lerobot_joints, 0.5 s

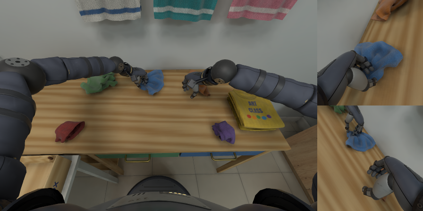R joints 71 50 -79 114 54 -63 42, 531 -144 893, 0 0 -100, 90 43 0, 36, tips 15 21 124, 21 72 125, 4 72 125, -12 73 122, -28 75 109. L joints 87 25 -116 66 110 -25 -15, 670 98 803, 3 -3 -100, -69 72 -4, 18, tips 15 -30 124, 21 -63 125, 4 -62 125, -13 -63 122, -28 -65 109. Torso joints 654. Base. Head 0 54. Camera 122 0 1356, 58 0 -81, 0 -100 0
{"right_j1.pos": 70.9, "right_j2.pos": 50.5, "right_j3.pos": -79.0, "right_j4.pos": 114.2, "right_j5.pos": 53.6, "right_j6.pos": -62.6, "right_j7.pos": 42.3, "right_grip.pos": 38, "right_thumb_x.pos": 15.1, "right_thumb_y.pos": 21.3, "right_thumb_z.pos": 124.3, "right_index_x.pos": 20.7, "right_index_y.pos": 72.4, "right_index_z.pos": 125.4, "right_middle_x.pos": 4.0, "right_middle_y.pos": 72.3, "right_middle_z.pos": 125.3, "right_ring_x.pos": -12.4, "right_ring_y.pos": 73.1, "right_ring_z.pos": 121.8, "right_little_x.pos": -27.5, "right_little_y.pos": 75.2, "right_little_z.pos": 109.2, "left_j1.pos": 86.5, "left_j2.pos": 25.5, "left_j3.pos": -116.0, "left_j4.pos": 65.9, "left_j5.pos": 109.9, "left_j6.pos": -24.8, "left_j7.pos": -15.3, "left_grip.pos": 18, "left_thumb_x.pos": 15.4, "left_thumb_y.pos": -30.0, "left_thumb_z.pos": 124.4, "left_index_x.pos": 21.3, "left_index_y.pos": -62.7, "left_index_z.pos": 125.4, "left_middle_x.pos": 4.3, "left_middle_y.pos": -62.5, "left_middle_z.pos": 125.2, "left_ring_x.pos": -12.6, "left_ring_y.pos": -63.0, "left_ring_z.pos": 121.6, "left_little_x.pos": -28.0, "left_little_y.pos": -64.7, "left_little_z.pos": 109.3, "t1.pos": 654.5, "forward.pos": 0.0, "left.pos": 0.0, "turn_left.pos": 0.0, "pan.pos": 0.1, "tilt.pos": 54.4}

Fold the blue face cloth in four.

{"right_j1.pos": 70.9, "right_j2.pos": 50.4, "right_j3.pos": -79.0, "right_j4.pos": 114.0, "right_j5.pos": 53.7, "right_j6.pos": -62.6, "right_j7.pos": 42.2, "right_grip.pos": 37, "right_thumb_x.pos": 15.1, "right_thumb_y.pos": 21.2, "right_thumb_z.pos": 124.3, "right_index_x.pos": 20.7, "right_index_y.pos": 71.8, "right_index_z.pos": 125.4, "right_middle_x.pos": 3.9, "right_middle_y.pos": 72.8, "right_middle_z.pos": 125.3, "right_ring_x.pos": -12.4, "right_ring_y.pos": 73.0, "right_ring_z.pos": 121.8, "right_little_x.pos": -27.4, "right_little_y.pos": 75.1, "right_little_z.pos": 109.2, "left_j1.pos": 85.4, "left_j2.pos": 24.0, "left_j3.pos": -115.2, "left_j4.pos": 63.3, "left_j5.pos": 110.6, "left_j6.pos": -26.0, "left_j7.pos": -16.4, "left_grip.pos": 1, "left_thumb_x.pos": 15.5, "left_thumb_y.pos": -38.4, "left_thumb_z.pos": 124.5, "left_index_x.pos": 21.3, "left_index_y.pos": -53.7, "left_index_z.pos": 125.3, "left_middle_x.pos": 4.3, "left_middle_y.pos": -53.1, "left_middle_z.pos": 125.2, "left_ring_x.pos": -12.6, "left_ring_y.pos": -53.3, "left_ring_z.pos": 121.7, "left_little_x.pos": -27.5, "left_little_y.pos": -52.9, "left_little_z.pos": 109.4, "t1.pos": 654.2, "forward.pos": 0.0, "left.pos": 0.0, "turn_left.pos": 0.0, "pan.pos": 0.1, "tilt.pos": 54.3}
